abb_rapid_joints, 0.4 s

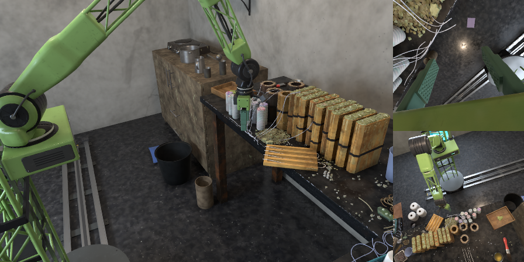R joints 12 50 105 0 24 30, 837 -166 950, 1 0 -100, -68 -74 0, 78. Torso joints 809. Base. Camera 206 -1035 1524, 37 79 -49, 88 -46 -8
MoveAbsJ [12.1,50.5,105.3,0.3,23.9,30.3], vmax, fine, tool0;
g_MoveTo 77.9;
Set_torso [808.6];
Set_base [0.0,0.0,0.0];

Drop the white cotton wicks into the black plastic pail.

MoveAbsJ [17.6,53.5,102.9,0.2,23.5,27.3], vmax, fine, tool0;
